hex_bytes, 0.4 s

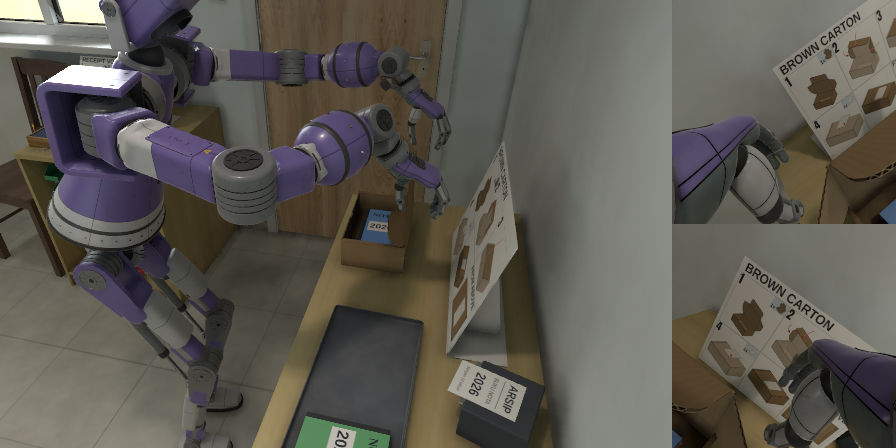R 172 547 847, 2 100 7, 100 -1 -9, 48, tips 15 15 124, 21 78 125, 4 78 125, -13 79 122. L 236 544 1156, -1 100 -7, -93 2 36, 48, tips 15 -15 124, 21 -79 125, 4 -78 125, -12 -78 121. Base. Camera 774, 0 57 82, 100 0 0

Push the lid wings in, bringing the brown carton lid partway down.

8697219657938697F97ED8008008008008008008008008008008008008638B79888498598047F2800800800800800800800800800800800800800800800
